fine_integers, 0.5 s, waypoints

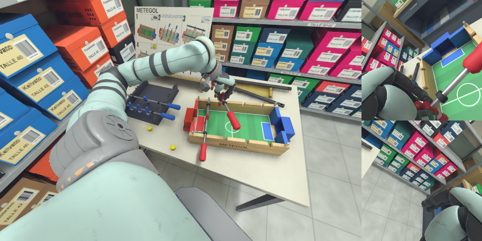R 503 -214 327, 0 0 -100, 100 0 0, 81, tips 13 -10 103, 18 89 104, 3 90 105. L 455 253 177, 1 2 -100, -84 54 0, 8, tips 12 -27 104, 18 -47 106, 1 -48 105. Base. Head 48 49. Camera 104 59 551, 35 49 -80, 74 -67 -9
50258,-21399,32700,-22211,-22205,39,8060,1260,-1034,10330,1784,8898,10428,338,8962,10528,45458,25334,17736,-15031,27313,196,760,1223,-2687,10420,1766,-4656,10576,110,-4758,10469,0,0,0,8333,8494

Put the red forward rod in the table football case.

50257,-21463,32716,-22196,-22195,7,8060,1258,-1031,10331,1784,8896,10429,337,8961,10529,46102,14040,16245,-10420,29250,124,0,1762,-6365,8352,1593,-2002,9055,366,-3597,9854,1,-5,2,8330,8494
